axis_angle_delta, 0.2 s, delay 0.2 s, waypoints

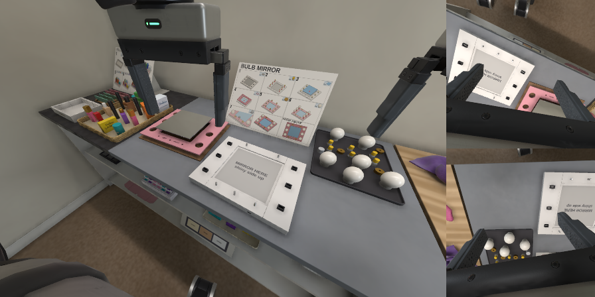R 356 -189 312, 0 0 -100, 0 100 0, 110. L 307 150 317, 0 0 -100, 0 100 0, 110. Base. Head 18 41. Camera 120 26 427, 72 23 -66, 30 -95 0

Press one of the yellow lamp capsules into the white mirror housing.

right position: -0.1 0.0 0.0; rotation: 0.40 -0.90 -0.20 0.1
left position: 0.1 -0.1 0.0; rotation: 0.87 0.37 -0.32 0.1
base: -0.1 0.0 13.2
